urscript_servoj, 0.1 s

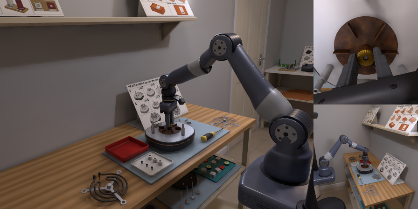R joints -1 48 66 0 65 165, 607 5 111, 1 -1 -100, -28 96 -1, 28. Torso joints 539. Base. Camera -108 803 571, 67 -67 -31, -72 -70 -5
servoj([-0.0112, 0.8360, 1.1588, -0.0064, 1.1361, 2.8751])
rq_move(190)
set_torso([0.539])
set_base([0.000, 0.000, 0.0000])

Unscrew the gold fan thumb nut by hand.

servoj([-0.0110, 0.8354, 1.1594, -0.0009, 1.1355, 2.3715])
rq_move(255)
set_base([0.000, 0.000, 0.0001])
